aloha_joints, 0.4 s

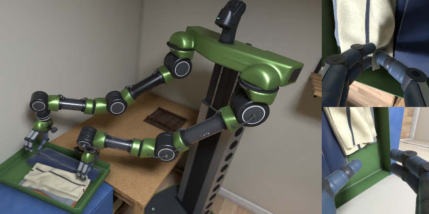R joints 14 51 52 -3 -106 -50, 783 -341 161, 48 34 -81, 67 46 59, 40, tips 0 -29 145, 12 28 147, -12 28 147. L joints -36 43 54 17 -99 71, 618 -150 71, 36 16 -92, -76 -52 -39, 0, tips 0 8 147, 12 -8 148, -12 -8 149. Torso joints 609. Base. Camera 798 576 939, -54 -66 -52, -82 56 13
[-0.631, 0.744, 0.951, 0.299, -1.729, 1.240, 0.00, 0.000, 0.008, 0.147, 0.012, -0.008, 0.148, -0.012, -0.008, 0.149, 0.247, 0.893, 0.906, -0.055, -1.842, -0.867, 0.32, 0.000, -0.029, 0.145, 0.012, 0.028, 0.147, -0.012, 0.028, 0.147, 0.609, 0.000, 0.000, 0.000]

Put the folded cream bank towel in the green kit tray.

[-0.629, 0.744, 0.947, 0.309, -1.727, 1.238, 0.00, 0.000, -0.019, 0.131, 0.012, 0.015, 0.136, -0.012, 0.016, 0.136, 0.247, 0.894, 0.905, -0.055, -1.842, -0.867, 0.32, 0.000, -0.029, 0.145, 0.012, 0.028, 0.147, -0.012, 0.029, 0.147, 0.609, 0.000, 0.000, 0.000]
